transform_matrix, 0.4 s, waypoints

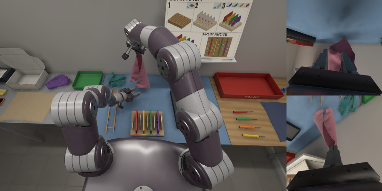R 608 81 1203, 52 1 -86, 32 93 20, 1. L 537 101 902, 66 -59 -46, 67 74 0, 44. Base. Head 5 57. Camera 13 7 1676, 54 4 -84, 8 -100 0
right matrix: -0.793 0.320 0.518 0.608 0.377 0.926 0.005 0.081 -0.478 0.199 -0.855 1.203; gripper: 0.001
left matrix: -0.341 0.669 0.660 0.537 0.312 0.743 -0.592 0.101 -0.887 0.004 -0.463 0.902; gripper: 0.044
base: 0.000 0.000 0.000
head: 0.080 0.998

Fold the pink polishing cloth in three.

right gripper: 0.000
left matrix: -0.341 0.670 0.660 0.537 0.312 0.743 -0.592 0.101 -0.887 0.004 -0.463 0.902
head: 0.081 0.998
